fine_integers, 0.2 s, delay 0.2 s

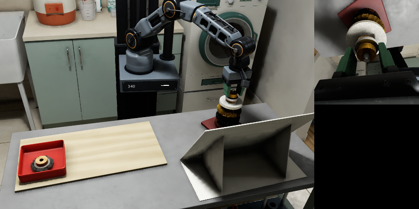R 517 335 189, 0 0 -100, 12 -99 0, 46. Camera 1489 -114 814, -82 12 -57, 12 99 4
51723,33497,18915,31340,1812,-28,4570

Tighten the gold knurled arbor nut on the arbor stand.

51735,33525,18992,31344,1683,-30,0
